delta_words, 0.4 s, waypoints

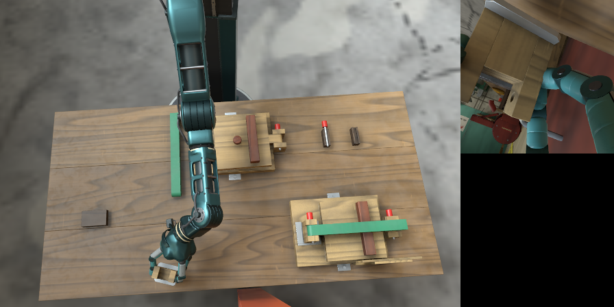R -163 1131 -10, -11 71 -69, 99 0 -17, 41, tips 0 -70 153, 7 4 151, -7 4 151. Base. Camera 1221, -1 95 30, 100 1 0

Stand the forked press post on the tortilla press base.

R up 51 near 1 tipaway 0 close 15t500542499i482489487m518489486 B500500500
